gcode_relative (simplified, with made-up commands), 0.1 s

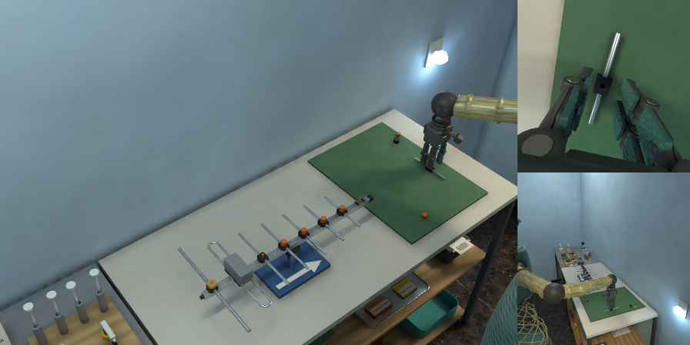R 676 -626 857, 0 0 -100, 20 98 0, 35. Base. Camera 51 966 2231, 50 -55 -67, -74 -67 0

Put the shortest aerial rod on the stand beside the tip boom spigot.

G91 G1 X0.2 Y0.3 Z-6.5 A0.0 B0.0 C0.2 S35.2
